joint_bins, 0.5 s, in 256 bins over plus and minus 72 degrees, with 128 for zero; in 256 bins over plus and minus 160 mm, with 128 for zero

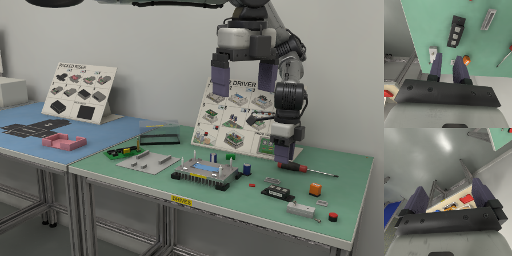R joints 69 23 -84 94 -109 89 -110, 514 -60 1233, 0 0 -100, 0 100 0, 94. L joints 8 38 -48 102 31 -79 70, 335 236 984, 0 0 -100, -42 91 0, 26. Torso joints 691. Base. Camera 1050 -487 1349, -83 49 -28, 50 86 1

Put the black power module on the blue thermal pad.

128 128 128 128 128 128 128 255 124 122 125 104 123 149 118 133 128 128 128 128
